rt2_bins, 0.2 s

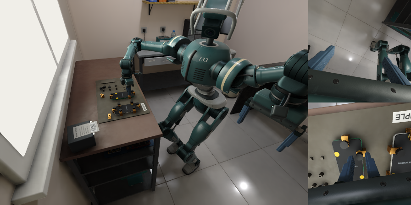R 407 -269 61, -3 -3 -100, 12 99 -3, 25. L 304 464 318, 0 0 -100, 0 -100 0, 110. Base. Camera 736 529 649, -44 -64 -62, -84 54 4

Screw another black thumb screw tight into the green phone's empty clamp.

0 128 128 127 130 127 128 196 128 128 128 128 128 128 0 128 128 128
